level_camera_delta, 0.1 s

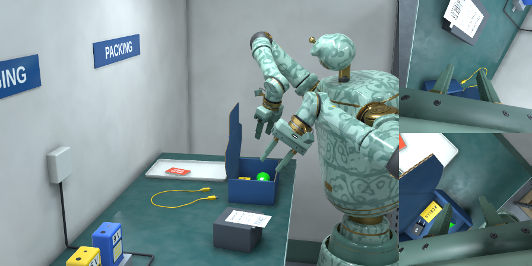R 234 494 1801, -18 94 30, 72 -9 69, 53. L 203 462 1362, -58 82 4, -81 -58 6, 45. Base. Camera 670, 0 26 97, 100 2 0

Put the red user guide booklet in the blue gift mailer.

R488498560489525493500 L500500500500500500500 B500500500
